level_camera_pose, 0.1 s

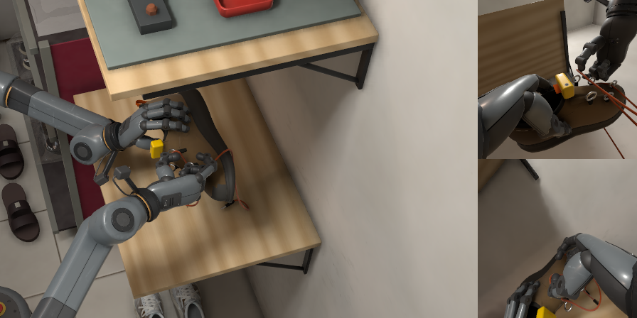R -29 1260 925, 11 23 97, 99 2 -12, 16, tips 17 24 108, 26 69 109, 6 44 75, -13 40 67. L -48 1311 1015, 99 8 -8, -8 100 0, 58, tips 18 -9 124, 27 -81 125, 6 -85 125, -16 -88 121. Camera 1558, 4 81 59, 100 -5 0
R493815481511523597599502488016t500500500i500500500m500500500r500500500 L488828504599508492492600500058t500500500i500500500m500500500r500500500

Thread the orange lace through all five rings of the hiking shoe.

R492815481511523597599502488017i500501500r500499500 L488827504599508492492600500043t505449484i500528494m500515498r494506500
